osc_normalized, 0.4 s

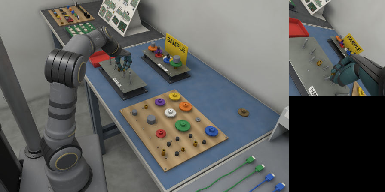R 328 392 81, 0 0 -100, 89 46 0, 6, tips 12 29 104, 20 46 106, 5 48 105. Base. Camera 179 -505 669, 20 74 -64, 97 -25 1

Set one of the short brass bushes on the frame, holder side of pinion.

[0.002, -0.004, -0.063, 0.000, 0.000, 0.000, 1.00, 0.000, 0.000, 0.000, 0.000, 0.000, 0.000, 0.000, 0.000, 0.000, 0.000, 0.000, 0.000]
